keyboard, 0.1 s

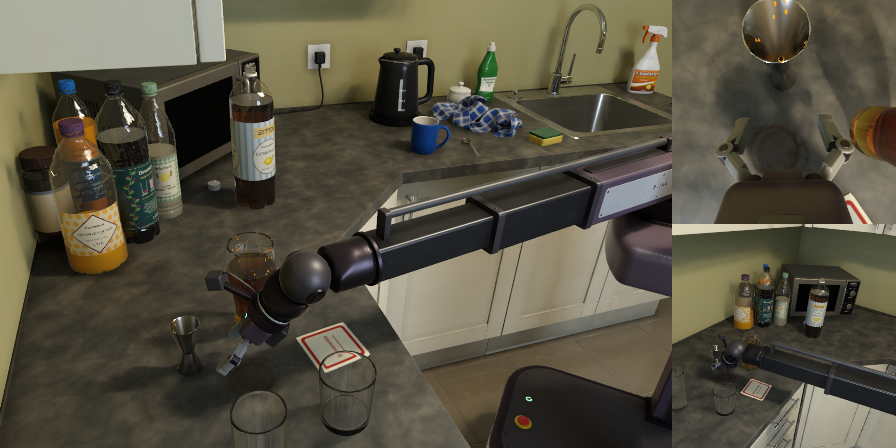R -151 612 657, -63 78 3, 5 0 100, 70. Camera 648, 2 50 87, 100 -3 0

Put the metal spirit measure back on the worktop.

> d5
